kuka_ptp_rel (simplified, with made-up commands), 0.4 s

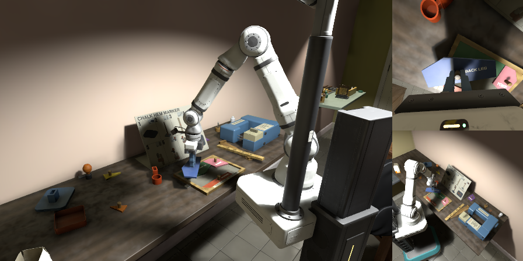R joints -47 24 124 -1 31 -6, 353 310 91, 2 0 -100, 81 -59 1, 13. Torso joints 549. Base. Camera -535 676 618, 86 -37 -36, -39 -92 1

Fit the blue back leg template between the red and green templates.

PTP_REL {A1 2.93, A2 -1.62, A3 5.97, A4 0.09, A5 -4.04, A6 13.32}
GRIP(8.4)
